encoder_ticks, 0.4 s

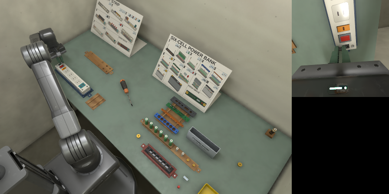R joints -72 67 43 0 70 168, 339 644 876, 1 1 -100, -99 10 -1, 8. Torso joints 471. Base. Camera 31 -435 1944, 39 38 -84, 70 -72 1
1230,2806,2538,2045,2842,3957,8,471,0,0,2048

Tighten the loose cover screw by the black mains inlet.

1230,2805,2540,2047,2845,3960,18,470,0,0,2048
